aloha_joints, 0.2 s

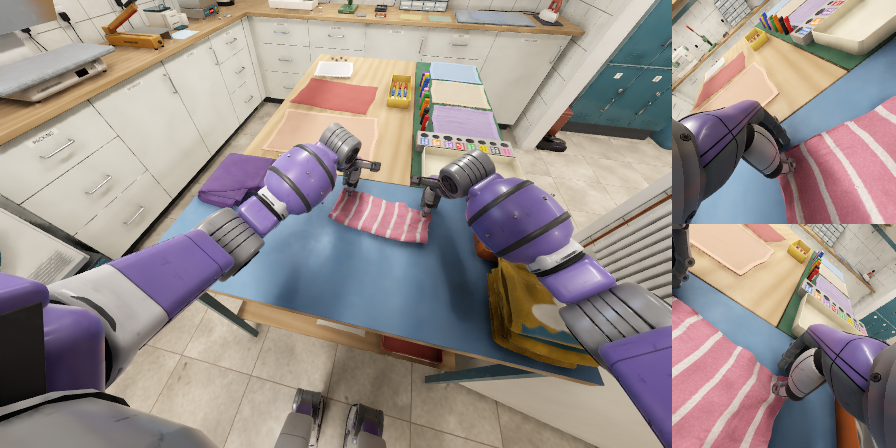R joints 63 29 -51 86 27 -75 46, 579 -143 21, -7 1 -100, 99 -7 -7, 23, tips 15 28 125, 21 66 126, 4 66 125, -12 66 121. L joints 62 11 -39 71 18 -73 29, 613 73 21, -7 1 -100, -100 7 7, 23, tips 15 -28 124, 21 -66 125, 4 -65 125, -13 -66 122. Torso joints 496. Base. Camera 121 16 500, 58 13 -80, 21 -98 0
[1.078, 0.190, -0.675, 1.247, 0.319, -1.282, 0.500, 0.24, 0.015, -0.028, 0.124, 0.021, -0.066, 0.125, 0.004, -0.065, 0.125, -0.013, -0.066, 0.122, 1.092, 0.499, -0.894, 1.494, 0.475, -1.301, 0.811, 0.24, 0.015, 0.028, 0.125, 0.021, 0.066, 0.126, 0.004, 0.066, 0.125, -0.012, 0.066, 0.121, 0.496, 0.000, 0.000, 0.000]

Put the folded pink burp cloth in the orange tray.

[1.091, 0.188, -0.671, 1.220, 0.328, -1.271, 0.487, 0.23, 0.015, -0.028, 0.124, 0.021, -0.066, 0.125, 0.004, -0.065, 0.125, -0.013, -0.066, 0.122, 1.102, 0.497, -0.889, 1.465, 0.485, -1.286, 0.792, 0.23, 0.015, 0.028, 0.125, 0.021, 0.066, 0.126, 0.004, 0.066, 0.125, -0.012, 0.066, 0.121, 0.496, 0.000, 0.000, 0.000]
